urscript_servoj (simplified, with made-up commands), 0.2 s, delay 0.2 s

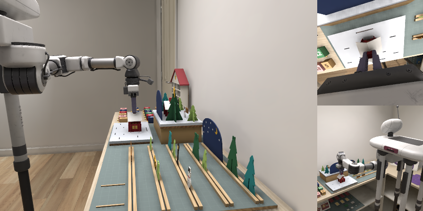R joints -96 97 86 116 82 89 -20, 594 265 132, 2 -1 -100, -1 -100 1, 13. Torso joints 643. Base. Camera 571 -772 334, 13 98 -17, 99 -14 -1
servoj([-1.6680, 1.6900, 1.5080, 2.0190, 1.4358, 1.5549, -0.3449])
rq_move(224)
set_torso([0.643])
set_base([0.000, 0.000, 0.0000])

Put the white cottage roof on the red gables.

servoj([-1.6687, 1.6857, 1.5158, 2.0202, 1.4429, 1.5493, -0.3489])
rq_move(232)
